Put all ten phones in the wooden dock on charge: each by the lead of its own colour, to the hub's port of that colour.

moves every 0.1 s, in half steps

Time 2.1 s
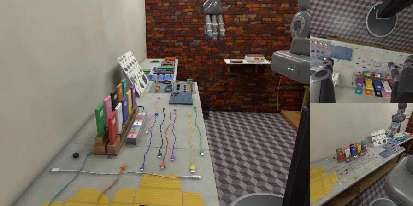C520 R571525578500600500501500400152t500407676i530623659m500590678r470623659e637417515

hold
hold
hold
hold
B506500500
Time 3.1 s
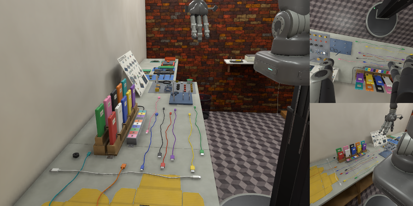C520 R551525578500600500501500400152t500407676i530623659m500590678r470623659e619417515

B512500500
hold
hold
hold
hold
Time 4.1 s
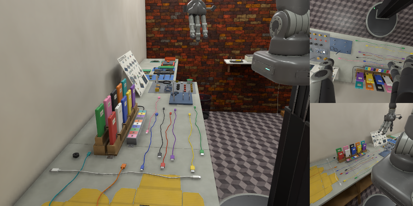C520 R551525577500600500501500400152t500407676i530623659m500590678r470623659e616417515

R487518475498488501500t500512500m500488500
R477536456497478499500
R466550436497468499500t500510499m500490499
R458562422496460500500t500508499m500490499
R456566412495458498500t500507500m500489500
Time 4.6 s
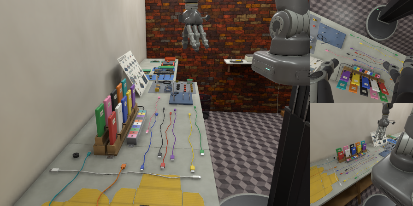C520 R542538561501600497529497404127t500422676i530622659m500573678r470622659e613418517

R455568411495458498500t500507500m500488500
R455568411496458500500t500507500m500488500
R457566410496460500500t500507500m500488500
R460564408496462500500t500508500m500488500
R460564408497464499500t500508499m500488500
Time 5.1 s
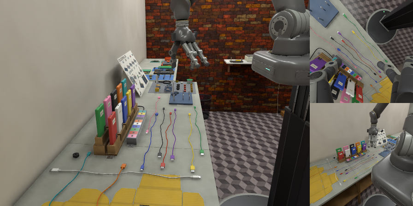C520 R530557536505600494563492423100t500432676i530622659m500555678r470622659e602423525

R460564406497466499500t500509500m500488498
R462564403497466499500t500509500m500488493
R464564402497466499500t500509500m500488487
R466562401498468501500t500510500m500487484
R467562399498472501500t500510500m500489489
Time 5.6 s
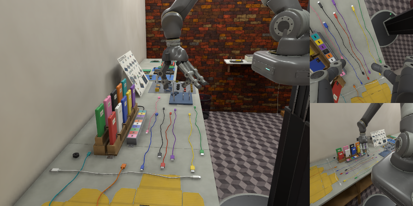C520 R520575509508600495584490447068t500444676i530622659m500535664r470622659e582433528

R468562401500474500500t500510498m500489494
R469560402501474502500t500511491m500490498
R473558403499476503500t500512487m500487499e427546473
R475558402499478503500t500512484m500489500e429548467
R475558402501478502500t500512488m500495500
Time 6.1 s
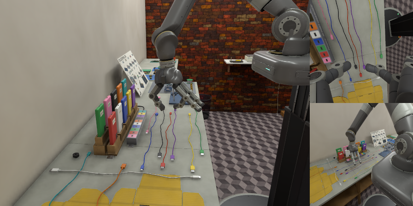C520 R513592482509600497594490467034t500462662i530622659m500519660r470622659e561446520

R474558400501478502500t500509493m500496500
R476558399499480503500t500507498
R477558401499480503500t500506500
R478558403500482504500t500505501
R479558407500482504500t500507500
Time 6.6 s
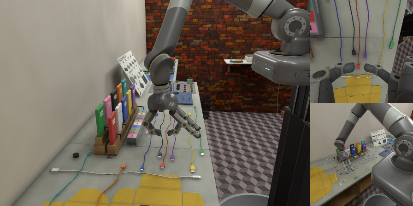C520 R506608454508600499599492486021t500472658i530622659m500517660r470622659e543461503

R484552422501486502500t500506500
R487546445501490502500t500506500
R494532470499494503500t500505500
R499520487t500501500
R498508496t500502499i500502498m500496498r500502498
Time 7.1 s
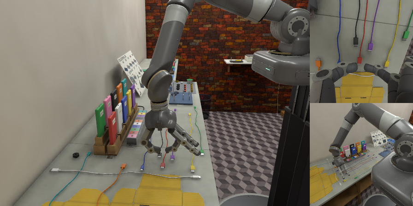C520 R504618443508600500599492493015t500478658i530622659m500517660r470622659e536472493

Rt500503500i500503497m500501500r500503497
Rt500502499i500502498m500497499r500502498
Rt500502500i500504496m500502501r500504496
R501502502
R500512504
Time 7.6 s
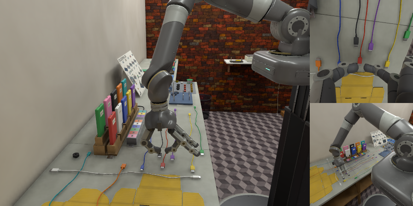C520 R503619443507600499599493493012t500480658i530621660m500516660r470621660e536472492

R501524508i500505496r500505496
R501536513500498500500
R502544514
R502540510i500501499r500501499
R502530504
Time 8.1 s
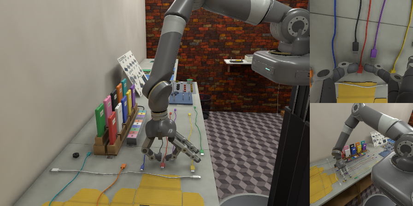C520 R504629446508600499600492494013t500481658i530626656m500517660r470626656e534479492

R499520503501500502500i500499501r500499501
R498514501
R500506500
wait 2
Rt500500501
Rt500504501m500496500
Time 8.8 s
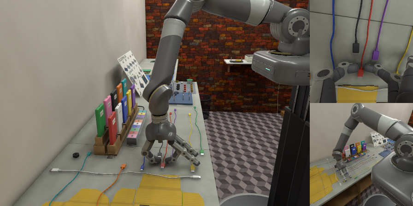C520 R503631446507600500600493494012t500481657i530625657m500517660r470625657e533481491

R502504499m500495500
R502506499t500505500m500495500
Rt500504500m500495500
R503506501m500495500
Rt500503501m500495500
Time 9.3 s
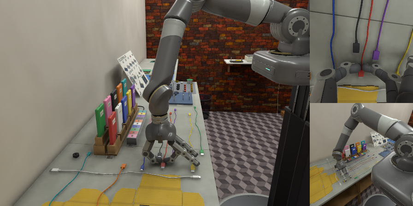C520 R503631446506600500600494494001t500486657i530625657m500510660r470625657e533481491

Rt500503501m500500499
Rt500503501m500501500
Rt500504501
hold
R504498500t500503501
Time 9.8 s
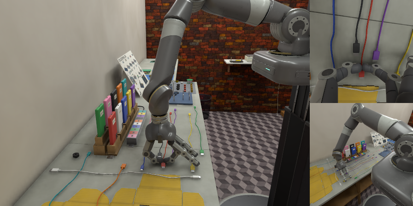C520 R503631446506600500600494494000t500490657i530625657m500511661r470625657e533481491

R504490500t500504500
R500480500t500504500
R498474501t500501499m500496498
R500476500t500503497i500496503m500492496r500496503
R500480500t500503497i500493506m500491496r500493506
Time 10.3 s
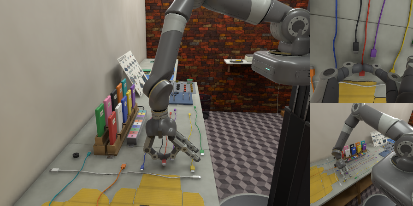C520 R504626446507600500600493494000t500491659i530624658m500511661r470624658e534477492

Rt500504496i500493506m500491495r500493506
Rt500505497i500492506m500491495r500492506
R500500500t500506496i500492506m500490494r500492506
Ri500492506r500492506
Ri500509493m500489494r500509493
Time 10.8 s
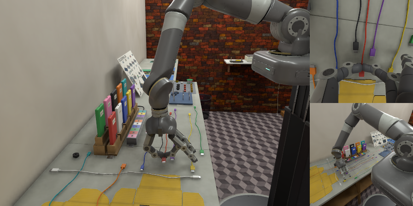C520 R504625446507600500600493494000t500491658i530612667m500510661r470612667e535476492

hold
Ri500509493r500509493
Ri500506495r500506495
Ri500504496r500504496
Ri500504496r500504496
Ri500504496r500504496
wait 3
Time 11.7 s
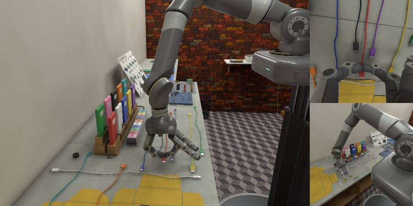C520 R504625446507600500600493494000t500491658i530624657m500510661r470624657e535476492

R500494500500502500500
R499486503500506500500
R499482507500518500500
R500482511500530500500
R501486517499544498500
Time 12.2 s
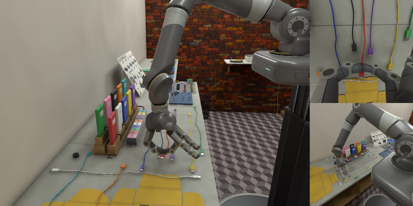C520 R504621448507600499597493476000t500491658i530624657m500510661r470625657e536473493

R499490522499556498500
R500494524499562498500
R500494524499564498500
R500494524499564498500
R500494524499562498500
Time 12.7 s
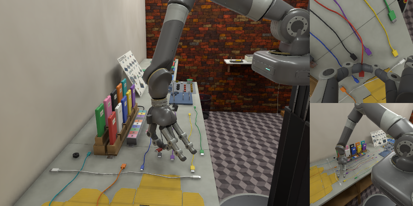C520 R503619454506600494566491425000t500491658i530625657m500510661r470625657e538468496

R500496524501562497500
R500494524501564497500
R501494522499564498500
R500496524499566498500
R498494525501566497500
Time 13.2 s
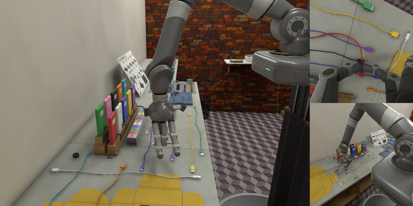C520 R503618461503600491509491401000t500491658i530625657m500510661r470625657e540464497

R499494522501564497500
R500494524498564496500
R498494525498566496500
R498494525498566496500
R499494522497564497500
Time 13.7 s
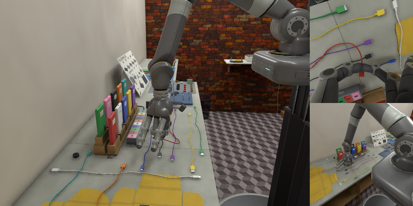C520 R502616467500599488448490415000t500491658i530625657m500510661r470625657e542460496

R499494522497564497500
R497494528496564495500
R497494523494564496500
R497494523492564497500
R497494523490564498500
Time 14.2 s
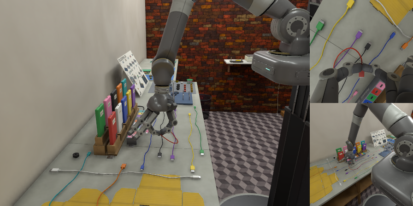C520 R501615474495599484408489463000t500491658i530625657m500510661r470625657e545457499

R493492525490564498500
R495492524488562498500
R495494524487562499500
R494494522483562501500
R492492523482562503500
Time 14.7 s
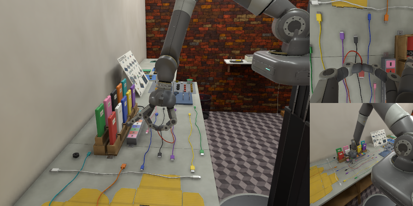C520 R499613480484596478404489524000t500491658i530625657m500510661r470625657e548456509

R492492523481560506500
R492494521481560511500
R492494521480558513500
R489492520477556518500
R488492518477554523500e546560622
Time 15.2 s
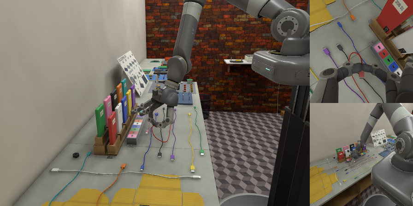C520 R496611486459588476434489574000t500491658i530625657m500510661r470625657e556462535

R486492517477552527500e548574616
R483492512477548534500
R481492512480544539500
R480492513481540543500e536628578
R477494508483538547500e512622543
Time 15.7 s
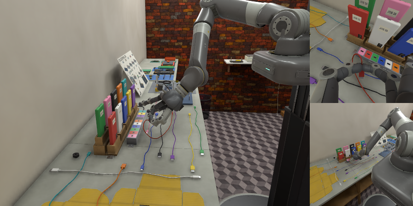C520 R490607491425564486475491596000t500491658i530625657m500510661r470625657e568488562

R477496501487532551500e491624515
R477496501491530554500e480626498
R475496502493528555500e471628478
R471498499496524556500e472634464
R468502496500520550500e488632468
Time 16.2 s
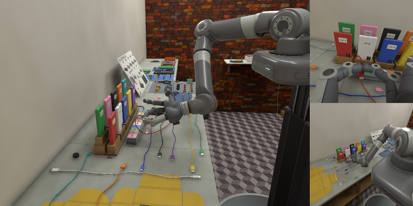C520 R482605493402521506505494600000t500491658i530625657m500510661r470625657e563520560

R464508498502516540500e507622475
R463512501501510528500e503584477
R464516502500504515500
R470514500
R478510501
